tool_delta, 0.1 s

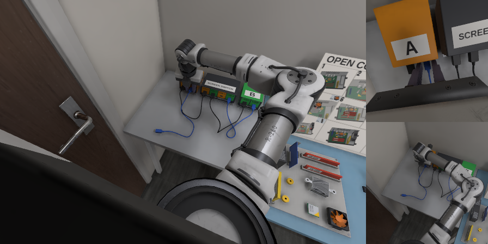R 37 530 578, 11 97 21, 93 -3 -36, 24. Camera 572, 0 81 58, 100 0 0

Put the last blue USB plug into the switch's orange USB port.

R499500487
